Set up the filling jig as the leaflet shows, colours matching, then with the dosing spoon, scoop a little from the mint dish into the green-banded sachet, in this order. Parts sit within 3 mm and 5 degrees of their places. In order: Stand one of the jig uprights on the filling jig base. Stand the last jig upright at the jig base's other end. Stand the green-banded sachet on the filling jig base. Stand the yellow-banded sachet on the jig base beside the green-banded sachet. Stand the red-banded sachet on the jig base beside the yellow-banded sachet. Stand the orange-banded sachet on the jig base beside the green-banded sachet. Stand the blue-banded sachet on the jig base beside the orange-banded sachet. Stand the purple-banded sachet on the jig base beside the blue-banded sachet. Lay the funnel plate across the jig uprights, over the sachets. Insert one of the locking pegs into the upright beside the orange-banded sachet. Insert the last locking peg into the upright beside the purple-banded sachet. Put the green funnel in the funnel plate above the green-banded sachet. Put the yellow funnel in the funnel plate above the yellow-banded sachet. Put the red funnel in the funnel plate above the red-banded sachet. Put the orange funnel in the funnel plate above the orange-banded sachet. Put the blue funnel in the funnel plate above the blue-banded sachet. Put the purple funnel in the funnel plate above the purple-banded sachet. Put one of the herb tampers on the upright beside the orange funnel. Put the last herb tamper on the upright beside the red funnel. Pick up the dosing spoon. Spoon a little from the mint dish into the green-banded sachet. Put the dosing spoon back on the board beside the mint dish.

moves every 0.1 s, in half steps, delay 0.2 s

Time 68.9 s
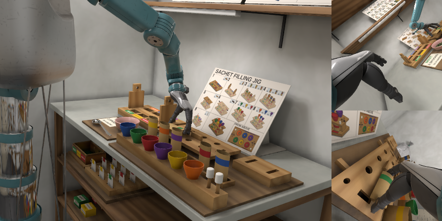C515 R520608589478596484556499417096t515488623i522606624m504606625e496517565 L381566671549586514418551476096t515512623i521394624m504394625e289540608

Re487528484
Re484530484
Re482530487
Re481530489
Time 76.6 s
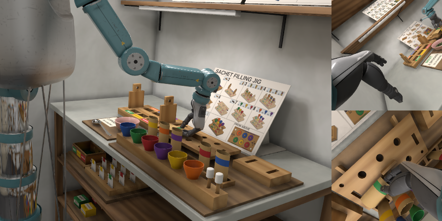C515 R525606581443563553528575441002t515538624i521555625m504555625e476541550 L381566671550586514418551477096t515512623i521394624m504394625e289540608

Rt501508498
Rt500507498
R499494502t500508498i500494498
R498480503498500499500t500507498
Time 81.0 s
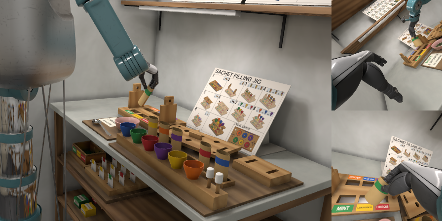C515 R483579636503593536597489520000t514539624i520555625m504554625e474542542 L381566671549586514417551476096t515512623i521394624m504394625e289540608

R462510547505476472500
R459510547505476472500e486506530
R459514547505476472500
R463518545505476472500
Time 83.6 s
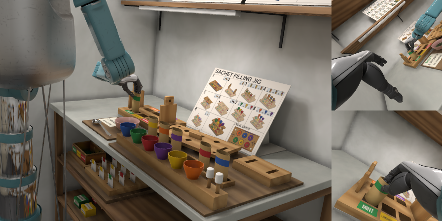C515 R470593656528587542575453547000t514539624i520555625m504554625e463547557 L381566671549586514418551477096t515512623i521394624m504394625e289540608

R494528508492500494500e489500522
R497524505
R498516503498500499500
R499508502498500499500
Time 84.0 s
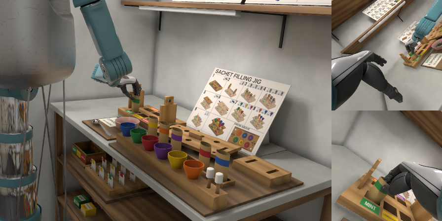C515 R468598657531588537573453549000t514539624i520555625m504554625e460547561 L381566671549586514418551476096t515512623i521394624m504394625e289540608

R500504500
R500502500
hold
hold
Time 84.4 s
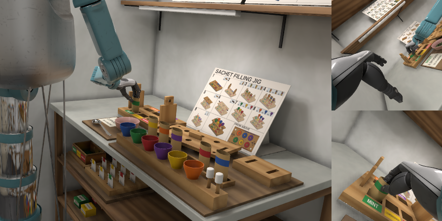C515 R468599657532588536573453550000t514539624i520555625m504554625e459547562 L381566671549586514418551477096t515512623i521394624m504394625e289540608

Rt500505498i500495498
Rt500502499i500498499m500499499
Rt500499500i500501500m500501500
Rt500499500i500501500m500502500
Rt500498500i500502500m500502500
Rt500497500i500502500m500502500
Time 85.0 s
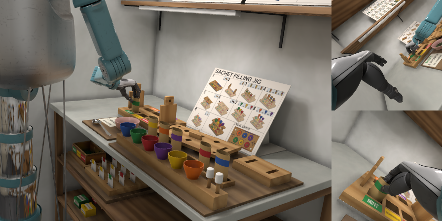C515 R468599657532588536573453550003t514538624i521557625m504556625e459547562 L381566671549586514418551477096t515512623i521394624m504394625e289540608

Rt500496500i500504500m500504500
Rm500504499
Rm500504499
Rt500499500i500499500
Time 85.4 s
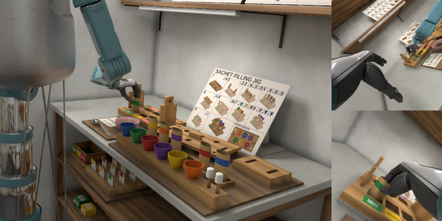C515 R468599657532588536573453550011t514534624i521561625m504560625e459547562 L381566671549586514418551477096t515512623i521394624m504394625e289540608

Rt501499500m500500501
Ri500499500
hold
hold
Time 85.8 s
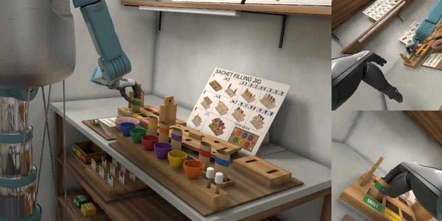C515 R468599657532588536573453550012t514533624i521560625m504561625e459547562 L381566671549586514418551476096t515512623i521394624m504394625e289540608

R500490497i500501500
R500480497
R500476497t501500500
R500476497
R500480497
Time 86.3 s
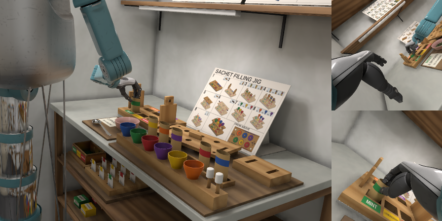C515 R468597657532588536573453550012t514533624i521561625m504561625e460547561 L381566671549586514418551477096t515512623i521394624m504394625e289540608

R500484500
R500490500
R500494500
hold
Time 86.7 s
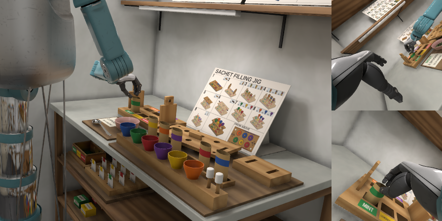C515 R468593657532588536573453550013t515533624i521561625m504561625e461547560 L381566671549586514418551477096t515512623i521394624m504394625e289540608

hold
R500480500499500502500
R502462501495500504500t500497500i500503500m500503500
R505460506487500511500t500491500i500508500m500509500
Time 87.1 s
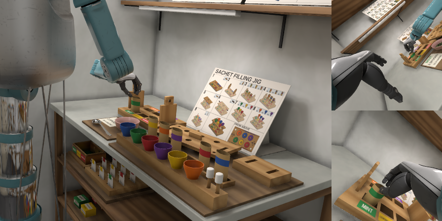C515 R468592657532588536573453550013t515533624i521561625m504561625e462547560 L381566671549586514418551476096t515512623i521394624m504394625e289540608

R509468511477502518500t500486500i500513500m500514500
R511482513472502522500t500488500i500511500e516482533
R511494513471500524500
R511504513473500525500
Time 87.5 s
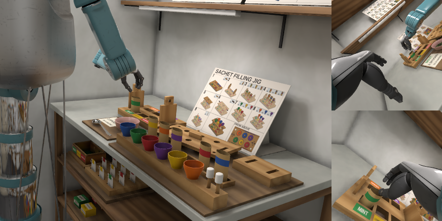C515 R469585658523594525577467554033t515523624i521571625m504571625e465544564 L381566671549586514418551477096t515512623i521394624m504394625e289540608

R509512511474502523500
R507524510477502518500
R505534506482500514500
R503530502491500509500
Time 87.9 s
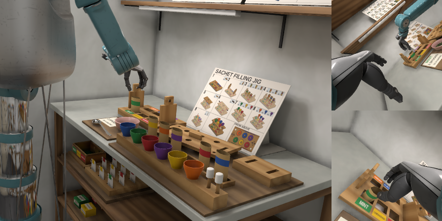C515 R471586659507600506582491557041t515518624i521575625m504575625e465541572 L381566671549586514418551476096t515512623i521394624m504394625e289540608

R502520501
R500512500500500500500
R500508500
hold
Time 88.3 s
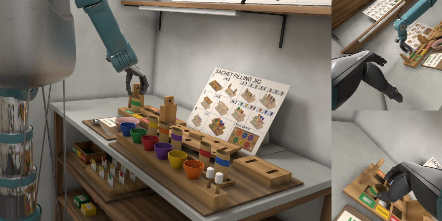C515 R471592660501600500582499557042t515518624i521575625m504575625e464541573 L381566671549586514418551477096t515512623i521394624m504394625e289540608

hold
hold
R501502498500494500500
R501504498499488502500
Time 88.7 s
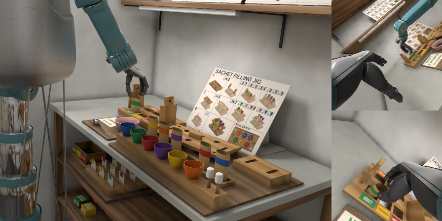C515 R471593660501600500582499558042t515518624i521575625m504575625e464541573 L381566671549586514418551477096t515512623i521394624m504394625e289540608

R502508497500482503500
R502510497502478501500
R502512497502478501500
R501516498500480503500
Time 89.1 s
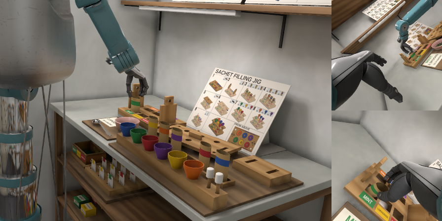C515 R471594659501600500574500567042t515518624i521575625m504575625e467541570 L381566671549586514418551477096t515512623i521394624m504394625e289540608

R501524498499488502500
R501528498
R498518499
hold
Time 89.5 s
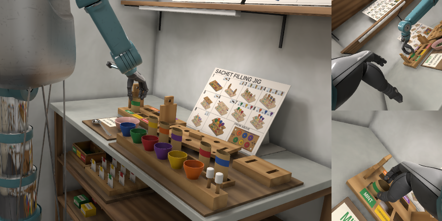C515 R472599659500600499567501574042t515518624i521575625m504575625e468541569 L381566671549586514418551476096t515512623i521394624m504394625e289540608

hold
Rt500504500i500498500m500497500
Rt500509500i500492500m500491500
Rt500512500i500489500m500488500
Rt500504500i500498500m500499500
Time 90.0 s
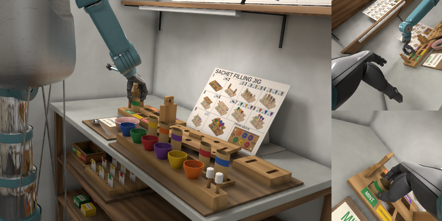C515 R471600659500600500568501574038t515520624i521574625m504573625e467541569 L381566671549586514418551477096t515512623i521394624m504394625e289540608

Rt501515496i500492498m501496498
Rt503526490i500484494m501492496
Rt504533486i499478492m501487495
Rt503530487
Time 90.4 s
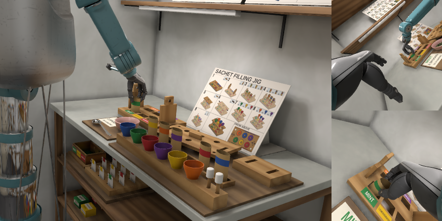C515 R471600659500600500568501574022t515530624i521567625m504567625e468541569 L381566671549586514418551477096t515512623i521394624m504394625e289540608

Ri499479492
Ri500479492m500490496
Rm500489497
Rt504524490i500481493m500490497
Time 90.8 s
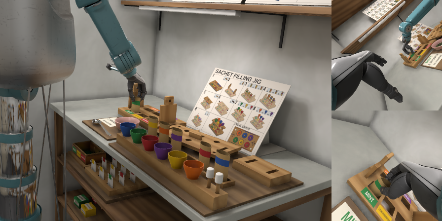C515 R471600659500600500568501574013t515536622i520563624m505563624e468541569 L381566671549586514418551477096t515512623i521394624m504394625e289540608

R500500500501506498500t504522491i500483494m500492497
R500500500504512498500t503519493i500487496m500494497
R500500500504518498500t502515495i500490497m500495498
R500500500504520498500t502511497i499492498m500497499
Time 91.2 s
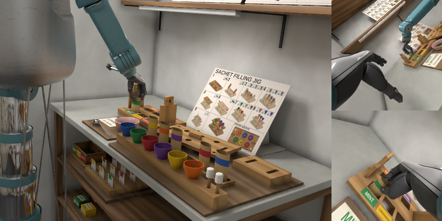C515 R471600659500600500570500572011t515535622i521562624m504562624e466542569 L381566671549586514418551477096t515512623i521394624m504394625e289540608

R497502500504518498500t502509498i499494498m500497499
R500502500504516498500t502507498i499495498m500498499
R500502500t501506498i500496498m500499499
R500502500t501506498i500496499
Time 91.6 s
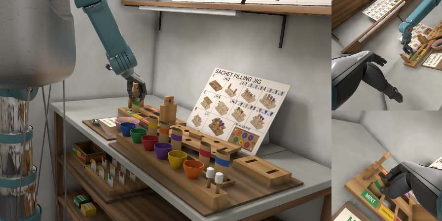C515 R471600659502600503579496562014t515533623i521563625m504562624e463543570 L381566671549586514418551476096t515512623i521394624m504394625e289540608

R500504500t501509497i500494498m500498499
Rt501516495i500489497m500495498
Rt502520493i500486496m500493498
hold
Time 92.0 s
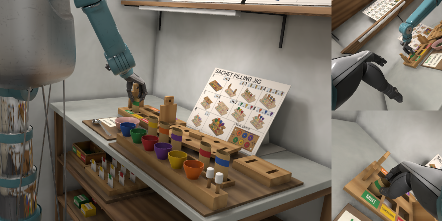C515 R471600659502600504580496560016t516533623i521564624m504563624e462543570 L381566671549586514418551477096t515512623i521394624m504394625e289540608

Rt502520493i499486495m500492498
Rt502518494m500493498
Rt501513496i499491497m500496498
Rt500504499i500497500m500499500
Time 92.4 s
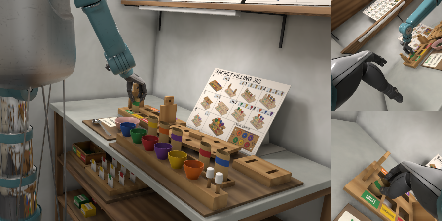C515 R471600659502600504580496560013t515534623i521562625m504562625e462543570 L381566671549586514418551477096t515512623i521394624m504394625e289540608

Rt500499500i501501500m500501500
Rt500499500i501501500m500502500
Rt500499500i500502500m500502500
Rt500499500i500502500m500503500
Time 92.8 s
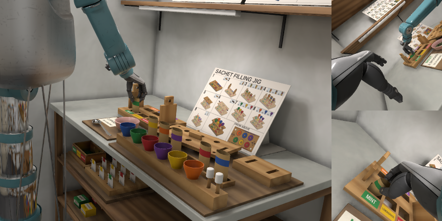C515 R471600659502600504580496560017t515532624i522564625m504564625e462543570 L381566671549586514418551477096t515512623i521394624m504394625e289540608

Rt500494500i500506500m500506500
Rt500489500i500509500m500509500
Rm500506500
Rt500494500i500503500
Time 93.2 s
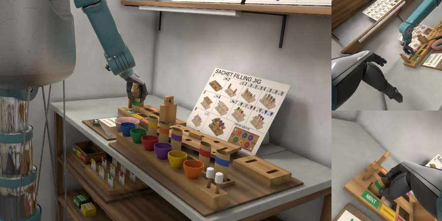C515 R471600659502600504580496560029t515526624i522570625m504570625e462543570 L381566671549586514418551477096t515512623i521394624m504394625e289540608

hold
hold
R500498500497504500500
R502496501496508502500
R500496503495510504500
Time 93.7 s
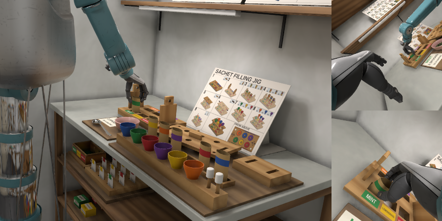C515 R471600659502600504580496560038t515520624i522573625m504573625e462543571 L381566671549586514418551477096t515512623i521394624m504394625e289540608

R500498503496508502500
R502498501497506500500
R503498500499504502500e505494506
R500500500499502502500
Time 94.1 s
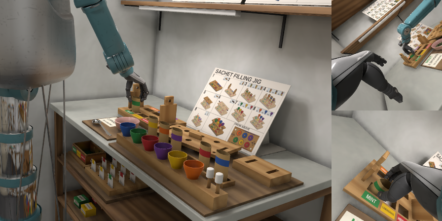C515 R471600659501600500584499555038t515520624i522573625m504573625e461543573 L381566671549586514418551476096t515512623i521394624m504394625e289540608

hold
hold
Rt500502500i500498500m500498500
Rt500508500i500493500m500492500
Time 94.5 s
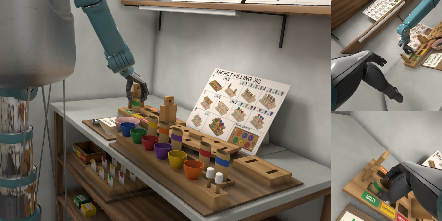C515 R472600659500600499585500553038t515520624i522573625m504573625e462542574 L381566671549586514418551476096t515512623i521394624m504394625e289540608

Rt500502500i499499500m501500500
Rt501513498i499492499m500497499
Rt500501500i500497500m500497500
Rt500502501
Rt500495501i500503501m500500501
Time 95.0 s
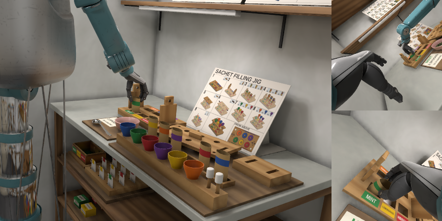C515 R472600659500600500585500553025t516528623i521567625m504569625e462542574 L381566671549586514418551476096t515512623i521394624m504394625e289540608

Rt501512497i499493498m500499499
Rt502526491i499483494m500492497
Rt503530489i499480493m501490496
Rt503526490i500481493
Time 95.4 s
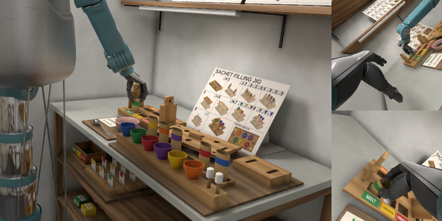C515 R472600659500600500585500553022t516529623i521566625m504567625e462542574 L381566671549586514418551477096t515512623i521394624m504394625e289540608

Rt503525490i500481493m501490496
Rt503525490i499480493m500490497
hold
Rt502522491i499484494
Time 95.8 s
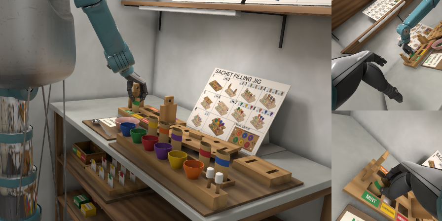C515 R472600659500600500585500553014t516534622i522562624m505564624e462542574 L381566671549586514418551477096t515512623i521394624m504394625e289540608

Rt502518493i500487495m500495498
R500498500500504500500t501514495i500490497m500497499
R500498500500506500500t501511497i500492498m500498499
R500500500500506500500t501508498i500494499
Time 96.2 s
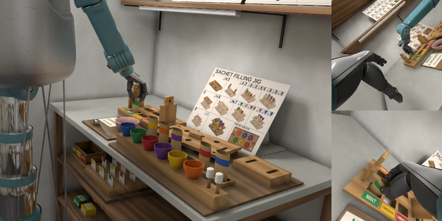C515 R472600659500600500585500553012t516535623i521561624m504562624e461542574 L381566671549586514418551477096t515512623i521394624m504394625e289540608

R500500500500504500500t500506499i500495499m500498500
R500500500t500504499i500496499m500499500
Rt500504499i500497499
Rt500502499i500498499m500500499
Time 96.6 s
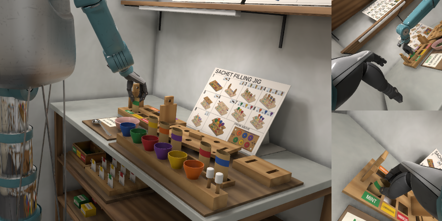C515 R472599659500600500587500550015t515532624i521562625m504563625e461542574 L381566671549586514418551476096t515512623i521394624m504394625e289540608

Ri500499500
Rt501503499i499498499
Rt501508498i499495499m500498500
hold
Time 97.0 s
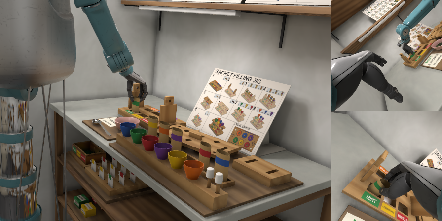C515 R472600659500600500587500550018t515531624i521563625m504565624e461542574 L381566671549586514418551477096t515512623i521394624m504394625e289540608

Rt500503500i500498500m500499500
R500500500500502500500t500499500i501501500m500501500
Rt500498500i501502500m500502500
Rt500498500i500502500m500502500
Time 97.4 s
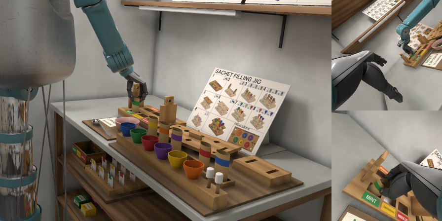C515 R472600659500600500587500550019t515530624i521564626m504565625e461542574 L381566671549586514418551477096t515512623i521394624m504394625e289540608

Rt500497500i500503500m500503500
Rt500494500i500506500m500506500
Rt500493500i500507500m500506500
hold
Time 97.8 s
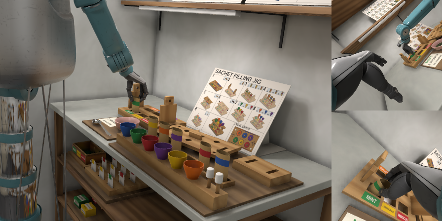C515 R472600659500600500587500549025t515527624i521567626m504568625e461542575 L381566671549586514418551477096t515512623i521394624m504394625e289540608

Rt500497500
hold
hold
hold
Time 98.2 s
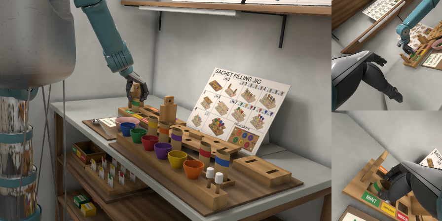C515 R472600659500600500587500549037t515521624i521573626m504573625e461542575 L381566671549586514418551477096t515512623i521394624m504394625e289540608

hold
R500480500
R502458494t500497500i500502500m500502500
R510446468500498500500
R521450436
R529468410500498500500m500501500
